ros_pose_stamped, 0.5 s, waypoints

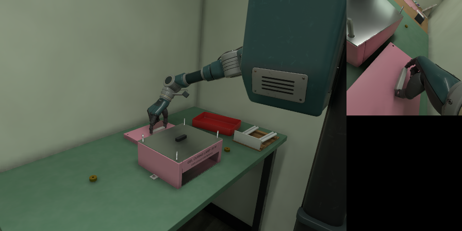R 620 -176 845, 0 1 -100, 6 100 1, 50, tips 14 4 124, 15 92 126, 6 45 63, -10 42 56, -22 42 51. Camera -114 592 1322, 60 -71 -36, -76 -65 3
pose: {position: {x: 0.6199, y: -0.1764, z: 0.8446}, orientation: {x: 0.028, y: 1.000, z: 0.005, w: 0.001}}
gripper: {position: 0.0495}
thumb: {thumb_x: 0.0145, thumb_y: 0.0041, thumb_z: 0.1244}
index: {index_x: 0.0149, index_y: 0.0921, index_z: 0.1255}
middle: {middle_x: 0.0062, middle_y: 0.0453, middle_z: 0.0629}
ring: {ring_x: -0.0100, ring_y: 0.0420, ring_z: 0.0564}
little: {little_x: -0.0217, little_y: 0.0417, little_z: 0.0509}

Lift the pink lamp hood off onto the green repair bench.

pose: {position: {x: 0.6181, y: -0.1771, z: 0.8415}, orientation: {x: 0.027, y: 1.000, z: 0.001, w: -0.001}}
gripper: {position: 0.0520}
thumb: {thumb_x: 0.0145, thumb_y: 0.0027, thumb_z: 0.1244}
index: {index_x: 0.0145, index_y: 0.0943, index_z: 0.1255}
middle: {middle_x: 0.0063, middle_y: 0.0453, middle_z: 0.0628}
ring: {ring_x: -0.0100, ring_y: 0.0421, ring_z: 0.0563}
little: {little_x: -0.0213, little_y: 0.0417, little_z: 0.0507}
